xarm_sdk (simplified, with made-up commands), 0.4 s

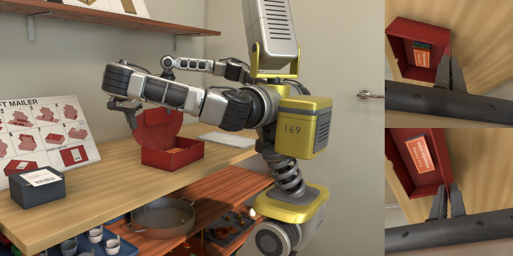R 545 -50 1063, 0 0 -100, 99 12 0, 7. L 524 158 1030, 4 -37 -93, 99 12 0, 2. Base. Camera -361 889 1274, 62 -76 -21, -77 -63 3
right.set_servo_cartesian([545.2, -50.1, 1063.1, -179.8, 0.2, 96.7])
right.set_gripper_position(57)
left.set_servo_cartesian([523.8, 158.2, 1029.8, 180.0, 21.7, 96.8])
left.set_gripper_position(16)
base.move(0.0, 0.0, 0.0)

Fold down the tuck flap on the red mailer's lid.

right.set_servo_cartesian([533.0, -50.6, 1071.6, -180.0, 0.2, 96.8])
right.set_gripper_position(320)
left.set_servo_cartesian([524.0, 158.4, 1027.9, 180.2, 21.8, 96.8])
left.set_gripper_position(0)
base.move(-0.1, 0.0, 0.0)
